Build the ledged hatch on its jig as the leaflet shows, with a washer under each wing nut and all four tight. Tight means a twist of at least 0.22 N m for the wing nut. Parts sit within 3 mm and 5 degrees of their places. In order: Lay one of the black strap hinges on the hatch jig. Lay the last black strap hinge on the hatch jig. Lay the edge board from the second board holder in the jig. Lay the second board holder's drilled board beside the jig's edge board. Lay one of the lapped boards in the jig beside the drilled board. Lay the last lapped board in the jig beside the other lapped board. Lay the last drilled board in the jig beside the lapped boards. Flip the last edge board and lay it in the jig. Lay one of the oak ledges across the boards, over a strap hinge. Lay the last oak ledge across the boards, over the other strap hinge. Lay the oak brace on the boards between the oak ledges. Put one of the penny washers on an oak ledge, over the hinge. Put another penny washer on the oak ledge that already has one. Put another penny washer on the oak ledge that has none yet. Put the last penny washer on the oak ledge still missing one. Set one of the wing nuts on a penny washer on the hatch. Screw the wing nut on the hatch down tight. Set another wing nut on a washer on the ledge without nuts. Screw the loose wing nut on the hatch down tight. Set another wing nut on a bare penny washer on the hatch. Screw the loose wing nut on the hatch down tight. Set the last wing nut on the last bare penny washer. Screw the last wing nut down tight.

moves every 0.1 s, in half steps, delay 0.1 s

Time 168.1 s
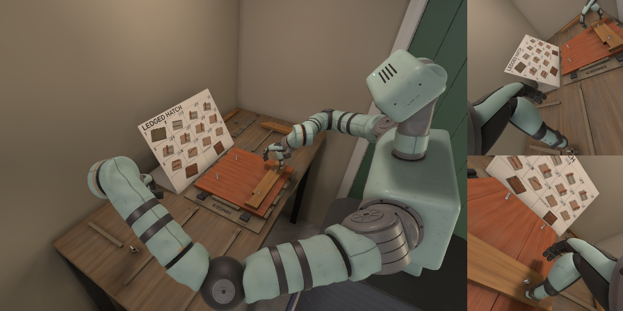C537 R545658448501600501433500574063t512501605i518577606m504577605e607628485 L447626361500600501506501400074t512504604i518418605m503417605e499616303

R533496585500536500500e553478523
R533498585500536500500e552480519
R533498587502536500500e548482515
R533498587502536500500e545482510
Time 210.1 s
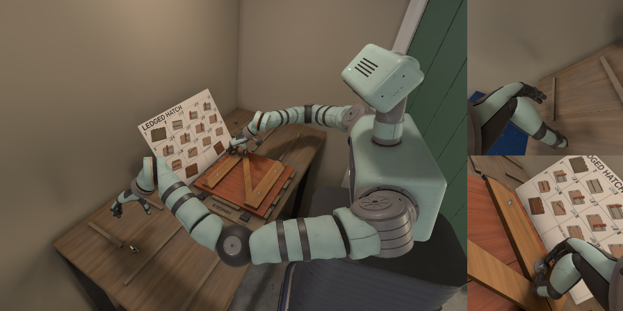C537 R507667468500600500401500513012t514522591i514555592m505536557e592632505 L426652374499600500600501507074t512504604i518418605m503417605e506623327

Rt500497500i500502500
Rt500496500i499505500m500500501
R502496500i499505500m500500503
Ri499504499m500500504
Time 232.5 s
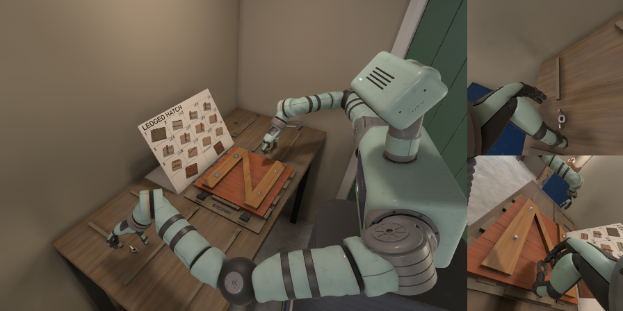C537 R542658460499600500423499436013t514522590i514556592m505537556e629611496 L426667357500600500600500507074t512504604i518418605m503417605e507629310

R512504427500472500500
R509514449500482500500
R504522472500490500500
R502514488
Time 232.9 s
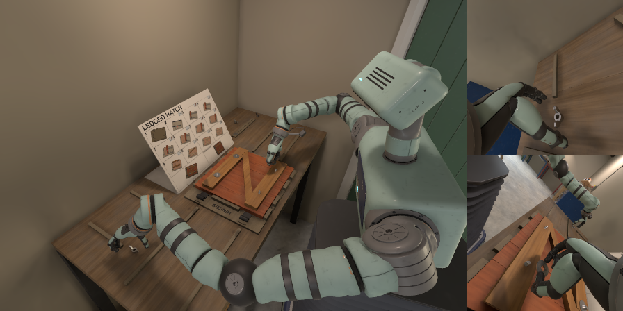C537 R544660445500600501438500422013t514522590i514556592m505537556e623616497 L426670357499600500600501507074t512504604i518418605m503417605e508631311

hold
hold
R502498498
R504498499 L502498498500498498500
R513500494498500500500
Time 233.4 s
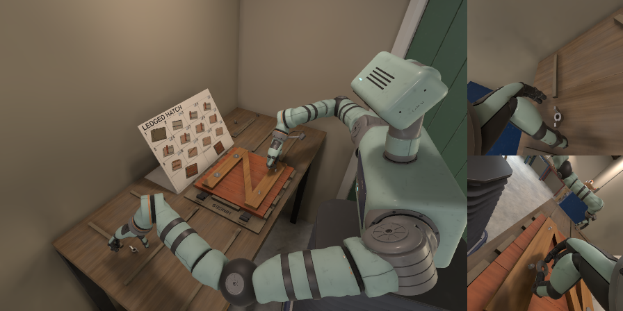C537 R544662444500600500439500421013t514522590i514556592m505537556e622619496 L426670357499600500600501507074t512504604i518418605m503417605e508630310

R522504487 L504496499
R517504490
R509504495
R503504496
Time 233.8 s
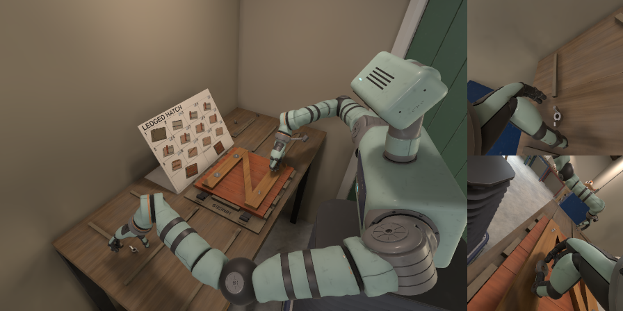C537 R547663442500600499439499421013t514522590i514556592m505537556e624618496 L426670357500600500600500508074t512504604i518418605m503417605e508630311

R502504498
hold
R502500502
R500500502
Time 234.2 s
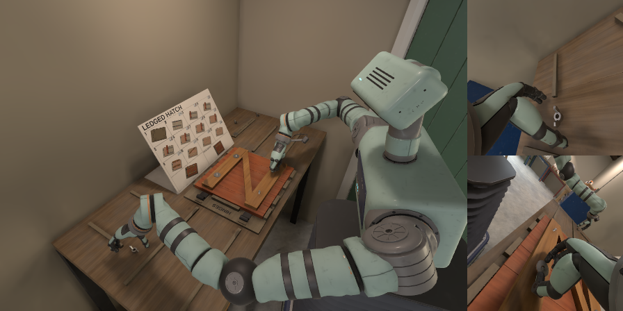C537 R547665442500600499439499421012t514522590i514556592m505537556e624619496 L426670357500600500600500508074t512504604i518418605m503417605e508630311

R498500500
R501498496t501502500i501495498m500500499
R503498494
R503500496t500504499i501494499
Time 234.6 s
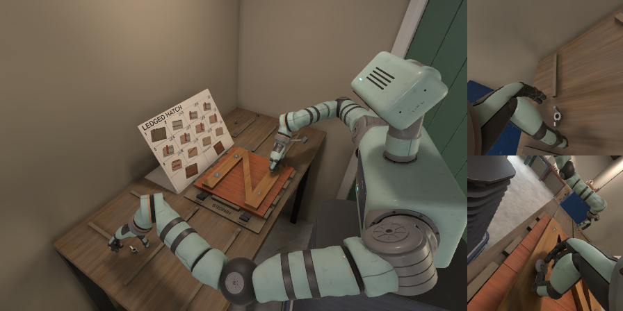C537 R547665443500600499439499421012t514522590i514556591m505537556e624619496 L426670357500600500600500508074t512504604i518418605m503417605e508630311

R504504499m500500498
R504504499i501496499
R504504499t501502499i501497499m500500499
Rt501500500i500499499m500500501
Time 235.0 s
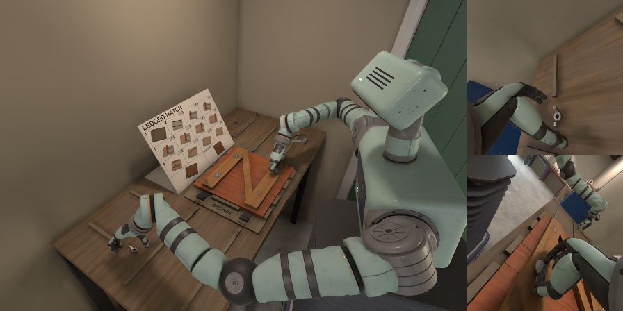C537 R547666442500600499439499421012t513522591i514555592m505537555e624620496 L426670357500600500600500508074t512504604i518418605m503417605e508630311

Rt500499501i499501500
Rt500497500i500503500
Rt500497500i500504500m500500501
Rt499496500i499505500
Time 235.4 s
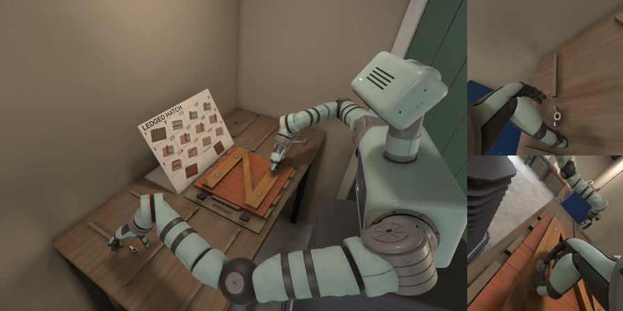C537 R547667442500600499439499421011t514522591i515554592m505537555e625620496 L426670357500600500600500508074t512504604i518418605m503417605e508630311

R500498498t499496500i499506500
Rt500498500m500500502
Ri500502500m500500504
Rm500500505
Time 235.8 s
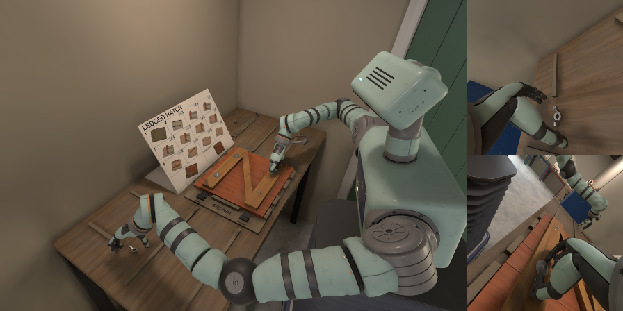C537 R547667442500600499439499421019t513517591i514560591m505537556e624621496 L426670357500600500600500508074t512504604i518418605m503417605e508630311

Rm500500504
Rm500500503
hold
hold
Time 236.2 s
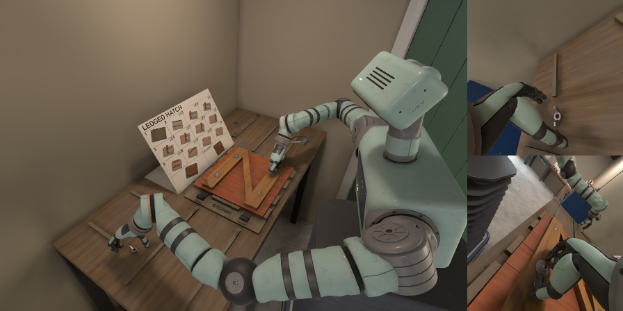C537 R547667442500600499439499421019t514517591i514561591m505537562e624621496 L426670357500600500600500508074t512504604i518418605m503417605e508630311

hold
R499470504500502500500t500499500i500501500
R494446515500508500500
R484456540500520500500e506472503
R473478563500532500500
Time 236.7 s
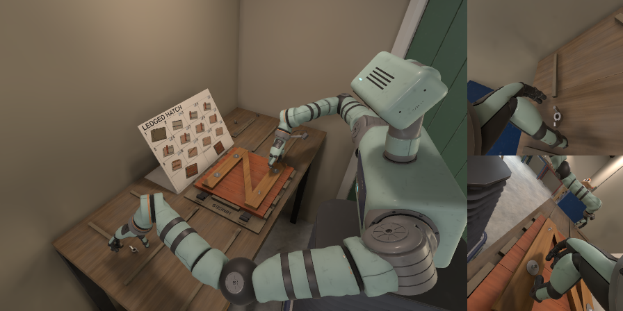C537 R546660445500600499435499424021t514516591i514562591m505537562e624616497 L426670357500600500600500508074t512504604i518418605m503417605e508630311

R468492574500536500500
R468498576500536500500
R468500576502538502500
R468500576502538502500
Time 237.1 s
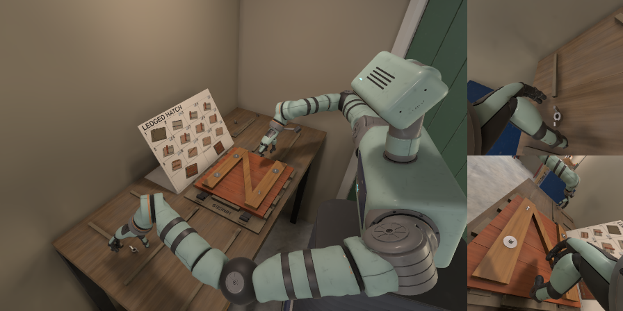C537 R538659462500600499417499444021t514516591i514562591m505537562e627612497 L426670357500600500600500508074t512504604i518418605m503417605e508630311

R468500576502538502500
R468500574502538500500
R468500574502538500500
R468500574502538502500
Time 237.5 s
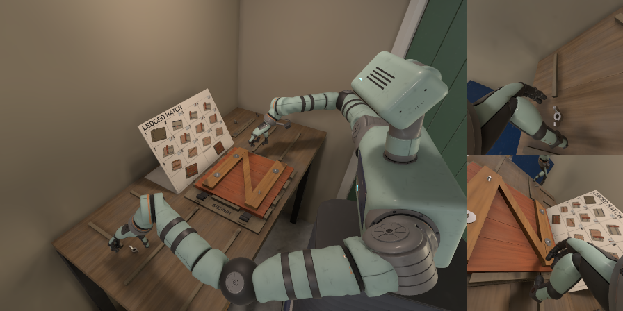C537 R532660477500600499406499467021t514516591i514562591m505537562e626612497 L426670357500600500600500508074t512504604i518418605m503417605e508630311

R468502576502538502500
R468502576502538502500
R466500576504538503500
R466500574504538501500
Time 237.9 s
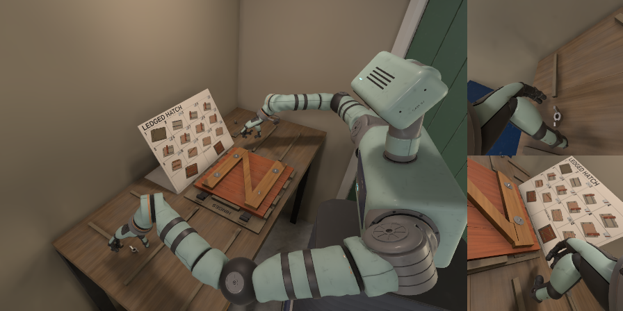C537 R523661497498600499400498498021t514516591i514562591m505537562e621614497 L426670357500600500600500508074t512504604i518418605m503417605e508630311

R468500574502538500500
R468500574502538502500
R466500574504538503500
R466502574504538501500
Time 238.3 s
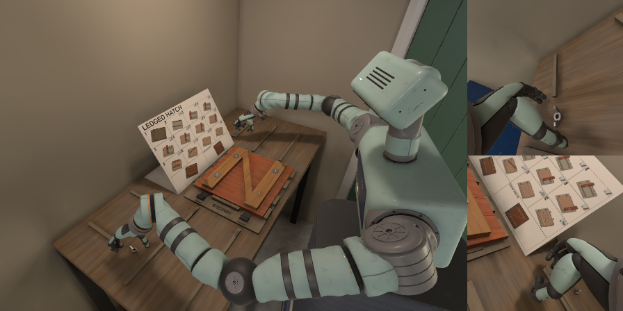C537 R515661514498600499404498527021t514516591i514562591m505537562e613618497 L426670357500600500600500508074t512504604i518418605m503417605e508630311

R468512572504536501500
R469524564504532501500
R481536540504522501500
R494540515504510501500
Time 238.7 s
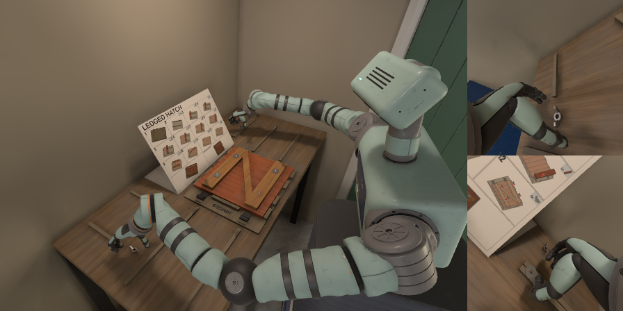C537 R508666529498600500413498550021t514516591i514562591m505537562e601622494 L426670357500600500600500508074t512504604i518418605m503417605e508630311

R500526502
hold
hold
hold
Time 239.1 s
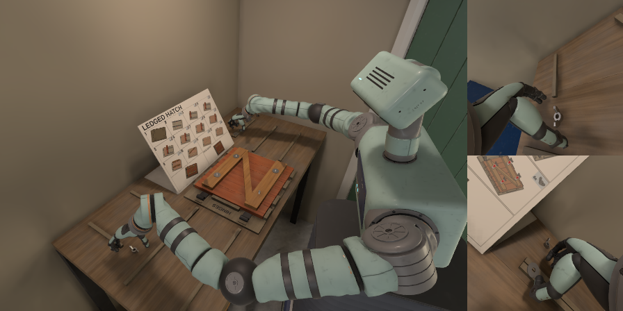C537 R508671530498600502415498552021t514516591i514562591m505537562e599625493 L426670357500600500600500508074t512504604i518418605m503417605e508630311

hold
hold
R501512496
R499526496498502502500
R498526498
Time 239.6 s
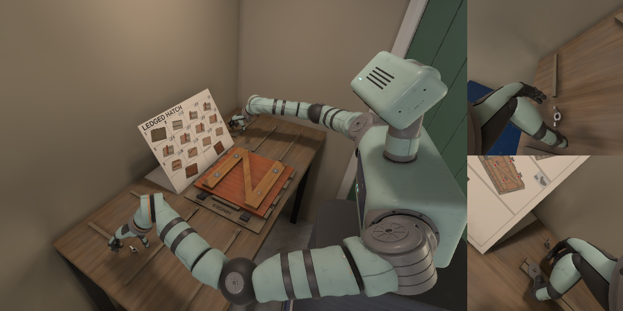C537 R507671530498600502415497552021t514516591i514562591m505537562e598626493 L426670357500600500600500508074t512504604i518418605m503417605e508630311

R500518498
R503508496
hold
hold
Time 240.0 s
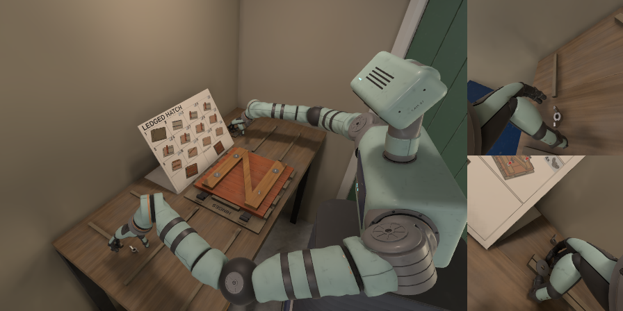C537 R507677530498600501415498553021t514516591i514562591m505537562e597628492 L426670357500600500600500508074t512504604i518418605m503417605e508630311

Rt500503500i500497500
Rt501509500i501492500
Rt501512500i501488500
Ri501489500
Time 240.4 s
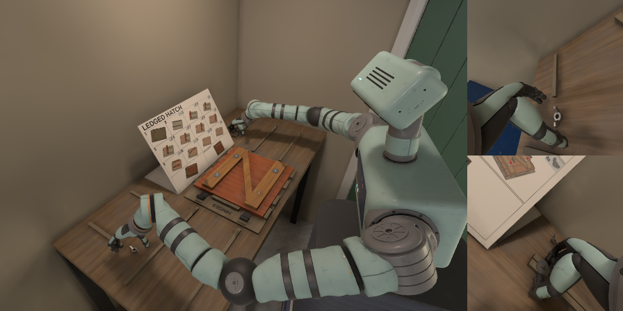C537 R507678530498600501415498553017t514519591i514559592m505537562e598628492 L426670357500600500600500508074t512504604i518418605m503417605e508630311

Rt500497499i500499499
Rt500499498i501498497m500500498
R500500498t500500498m500500497
Rt500503499i500496499
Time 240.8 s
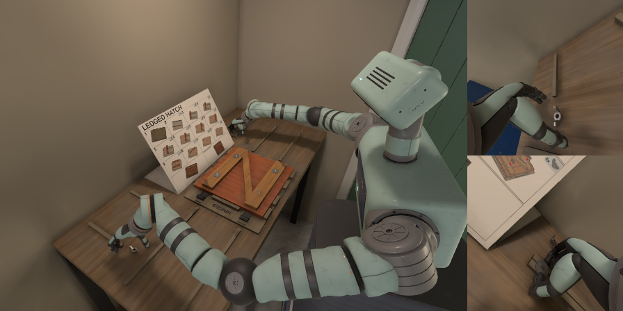C537 R507677530498600501415498553013t514520590i515556591m505537561e597628492 L426670357500600500600500508074t512504604i518418605m503417605e508630311

Rt500502500i500498500m500500497
hold
Rm500500498
R502492498
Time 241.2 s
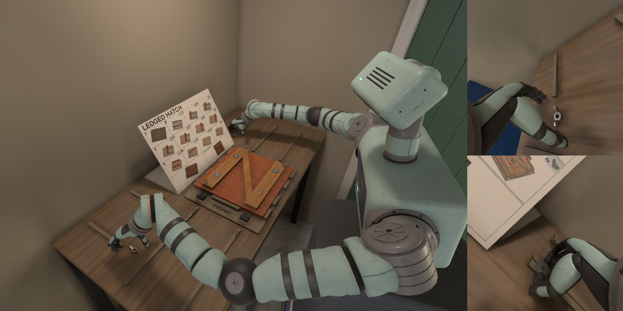C537 R507677530498600501415498553013t514521591i514556591m505537558e597628492 L426670357500600500600500508074t512504604i518418605m503417605e508630311

R503470494502498500500
R506446489502496500500
R519434464500490500500
R530436440498482500500
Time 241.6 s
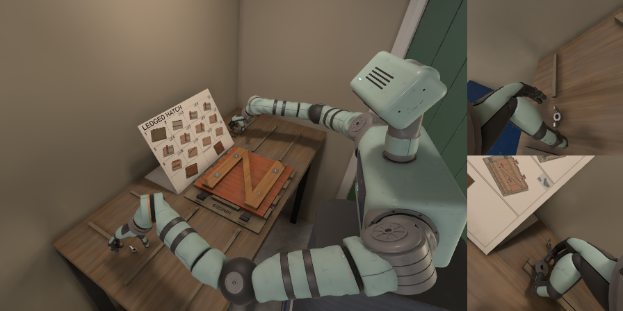C537 R507672529498600502414497551012t514521591i514556592m505537557e599626493 L426670357500600500600500508074t512504604i518418605m503417605e508630311

R541458419498474500500t500502499i500497499
R545480409498470500500t500503499i500497499m500500499
R537492422498476498500t501504501i501496501m500500505
R517496460498488498500t500504501
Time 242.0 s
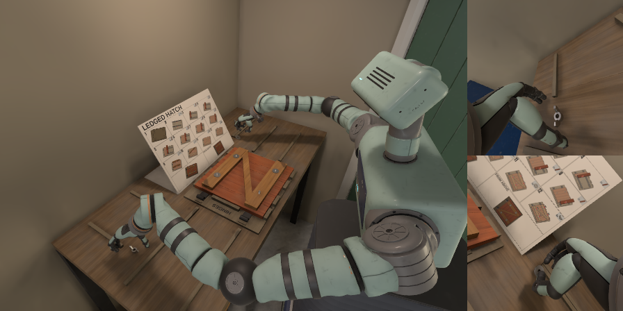C537 R516663511497600502406497534008t514524590i515552590m505537557e612619496 L426670357500600500600500508074t512504604i518418605m503417605e508630311

Rt500504501i500497501m500500505
Rt500503500
hold
Rt501500500i500502500
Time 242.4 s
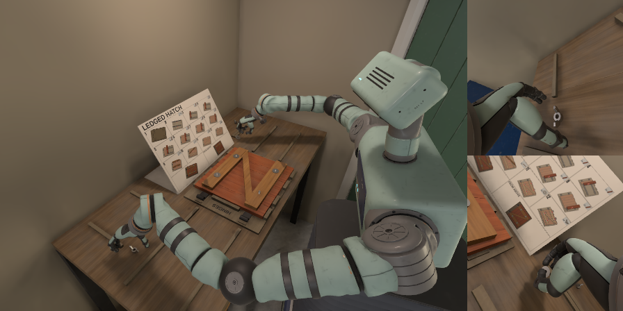C537 R517663508498600501405498531002t514528591i515549592m505537562e615618497 L426670357500600500600500508074t512504604i518418605m503417605e508630311

hold
Rt500499500
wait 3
R497500510503506506500t500496500i499504500
R489504521508512515500t499491500i498509500
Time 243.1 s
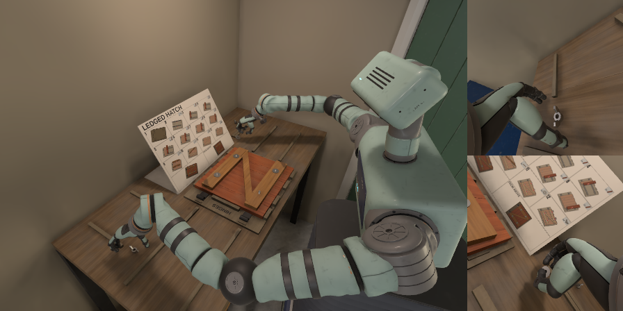C537 R517663509497600501405497531004t515527591i515551592m505537562e615618497 L426670357500600500600500508074t512504604i518418605m503417605e508630311

R484510532511516520500t499490500i498511500
R481512540513520524500t499492500
R478512541515522524500
R481516538515520522500
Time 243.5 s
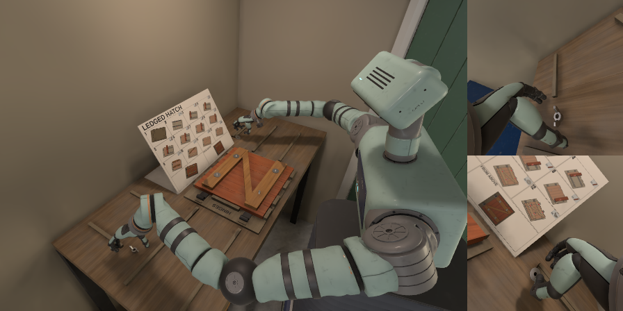C537 R512666517483598510412480543019t514517591i514562592m505537562e615623496 L426670357500600500600500508074t512504604i518418605m503417605e508630311

R486524526512514518500
R494528513507508511500
R499518506503504504500
hold
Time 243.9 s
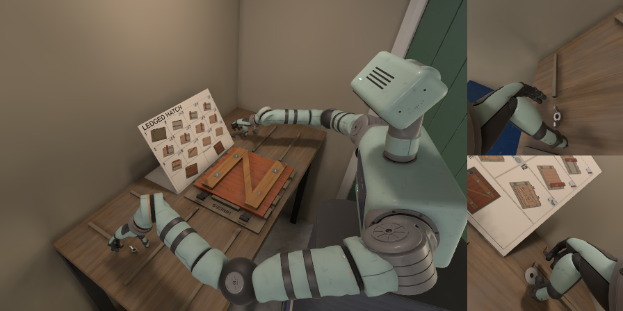C537 R509671523474595518418468548021t513516591i513563592m505537562e614632493 L426670357500600500600500508074t512504604i518418605m503417605e508630311

hold
hold
R503512496501500504500
R503528496503500508500
R502526498
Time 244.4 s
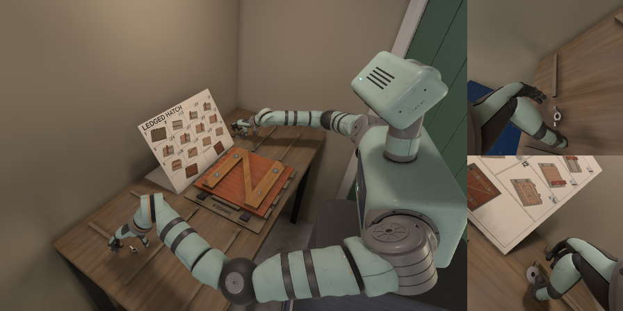C537 R509673523472594519419467549021t513516591i513563592m505537562e614634492 L426670357500600500600500508074t512504604i518418605m503417605e508630311

R500518498501500504500
R500508498
R502510498500500500500t501506500i501494500
Rt502511500i502489500
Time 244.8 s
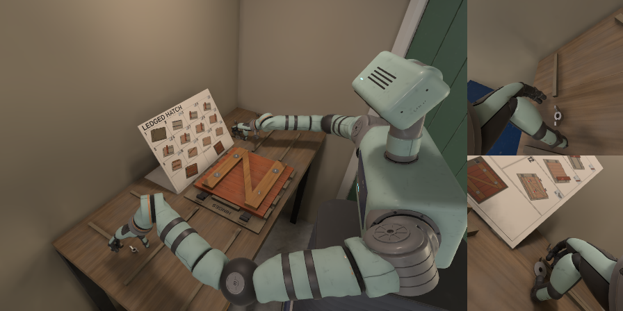C537 R509677523469593520421463548020t513517590i513563592m505537562e614637491 L426670356500600500600500508074t512504604i518418605m503417605e508630311

R500508500t502511500i502488500
Ri501494500
Rt501506500i500495500
Rt501505500
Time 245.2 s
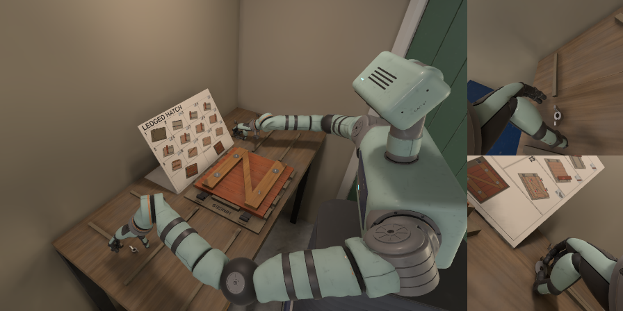C537 R509677522470593519420464549006t513525591i515552592m505537562e614637491 L426670356500600500600500508074t512504604i518418605m503417605e508630311

Rt500495499i500496499
Rt501499498i501494497m500500497
Rt501499498
hold
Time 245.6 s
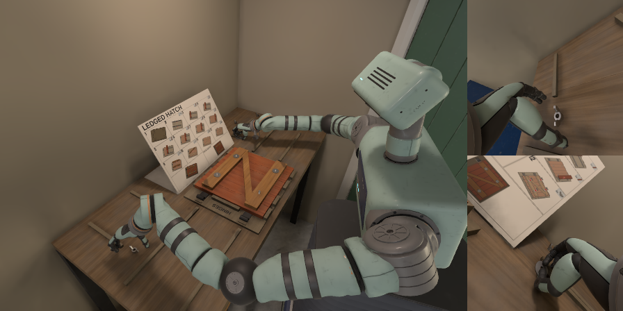C537 R509677523470593520420464548001t514528589i515547591m505537562e614637491 L426670357500600500600500508074t512504604i518418605m503417605e508630311

Rt501500500m500500497
Rt501501500
Rm500500497
Rt501502502i499504502m500500502
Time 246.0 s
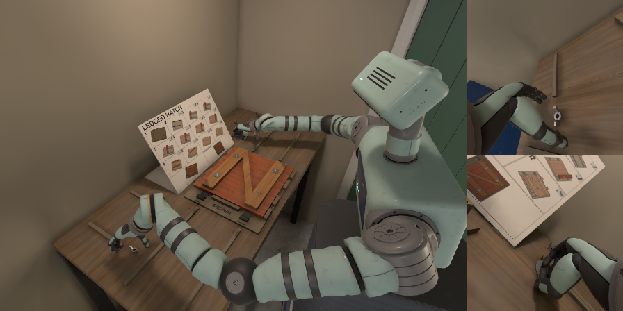C537 R509678523470593520420464548000t514529588i516544589m505537558e614638491 L426670357500600500600500508074t512504604i518418605m503417605e508630311

Rt501502502
Rt501502502i499504502
Rt501502502m500500502
R500492500m500500502
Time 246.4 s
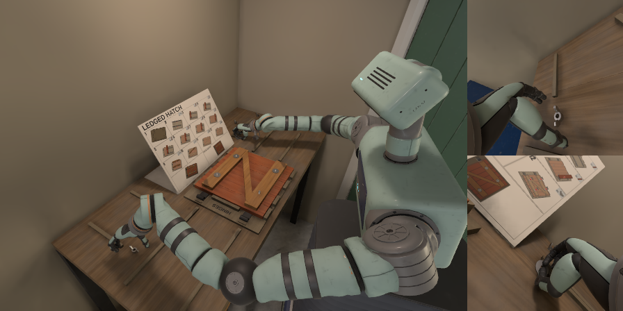C537 R509678523470593520420464548000t514530590i515547591m505537559e614638490 L426670357500600500600500508074t512504604i518418605m503417605e508630311

R500474500
R500462500t500495500i499505500m500500502
R502472498500500502500t500489500i499510500
R502486498t499486500i499513500
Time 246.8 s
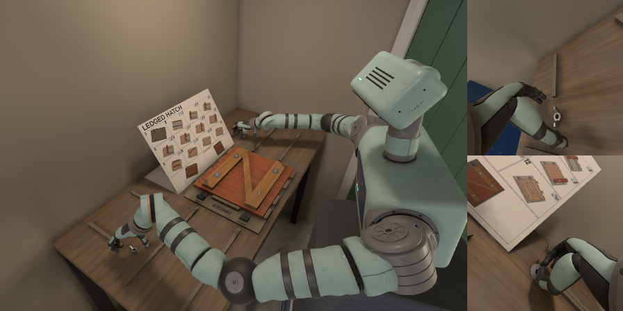C537 R509674523469593520420464548000t515531592i515549592m505537561e615635491 L426670357500600500600500508074t512504604i518418605m503417605e508630311

Rt499488500i499510500
hold
Rt499497499
hold
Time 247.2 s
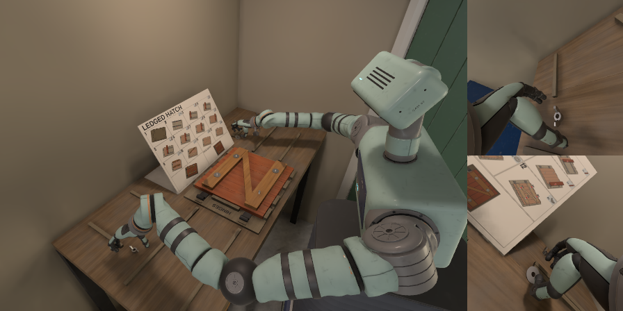C537 R509672523469593519421463549020t514517591i514562592m505537562e615635492 L426670357500600500600500508074t512504604i518418605m503417605e508630311

R503502496
R501516496
R501524496
R501522496500500498500
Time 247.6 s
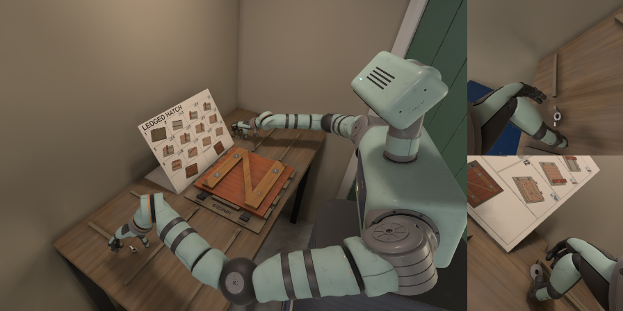C537 R509675523469593519421463549021t514516590i514562592m505537562e615636491 L426670357500600500600500508074t512504604i518418605m503417605e508630311

R503514496
Rt501502500i500498500
Rt502506500i501493500
Rt502510500i501488500
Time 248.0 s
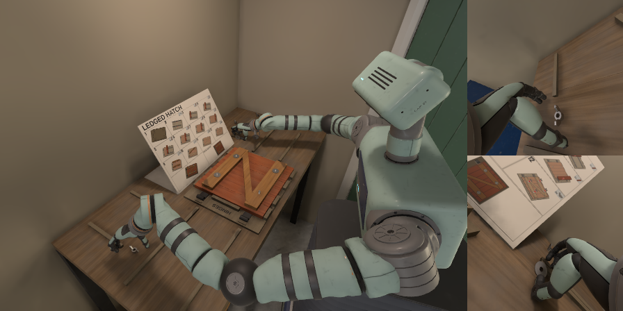C537 R509677522470593519420464549018t513518590i514562592m505537562e614637491 L426670356500600500600500508074t512504604i518418605m503417605e508630311

R500510500500500502500t502510500i501488500
Rt502509500i501495500
Rt501507500i500496500
Rt500496499i500498499
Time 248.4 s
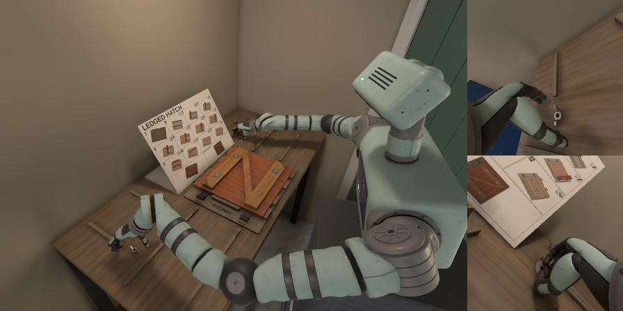C537 R509677522470594519420465549005t513526591i515550592m505537562e614637491 L426670356500600500600500508074t512504604i518418605m503417605e508630311

R500506502t501497498i501495498m500500498
Rt501499499i501494498m500500497
Rt501500500
Ri500498499m500500497
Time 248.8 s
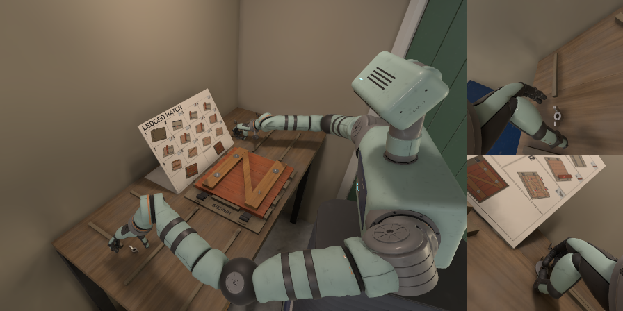C537 R509677523470594519420465549001t514527589i516545590m506537560e614637491 L426670356500600500600500508074t512504604i518418605m503417605e508630311

Rt501502500m500500497
hold
Rt501503500m500500497
Rt501503501i499504502m500500505
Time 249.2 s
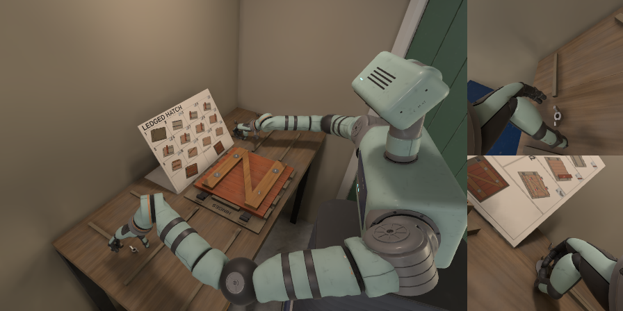C537 R509678523470593519420464549000t514528589i516544589m506537557e614637491 L426670356500600500600500508074t512504604i518418605m503417605e508630311

hold
Rt501502502i499504502
hold
R500486500
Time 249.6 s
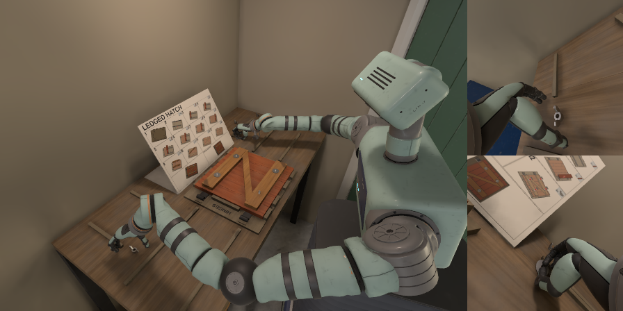C537 R509678523470593519420464549000t515531590i515547591m506536562e614638491 L426670357500600500600500508074t512504604i518418605m503417605e508630311

R500466500t500499501i499503501
R500464500t500493501i499507500
R500480498502502502500t499487500i499512500
Rt499487500i499512500
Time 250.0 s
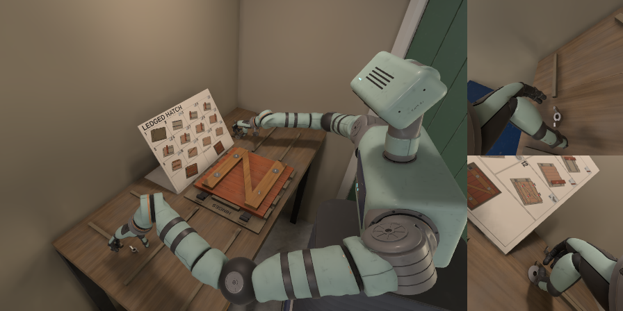C537 R509673523469593519421464549004t515528591i515552592m506537562e614635492 L426670357500600500600500508074t512504604i518418605m503417605e508630311

R502496498500500500500t499490500i499508500
R502496498t499495500
Rt500498499
Rt500499499
